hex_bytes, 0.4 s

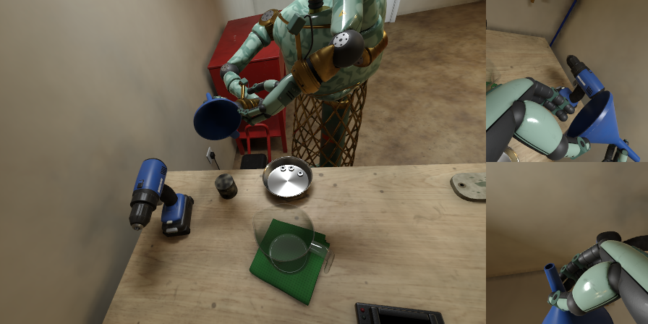R -161 324 500, -9 -82 -56, -93 28 -26, 12, tips 13 26 105, 18 50 106, 4 50 105. L -53 278 408, -74 30 60, 47 -40 79, 34, tips 13 -16 105, 18 -63 105, 3 -63 105. Camera 603, -17 75 64, 97 22 0

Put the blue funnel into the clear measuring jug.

8038047FD7FB8157F6FFF8008008008008008008008008008077F483480080080098A7FE7E780080181A800800800800
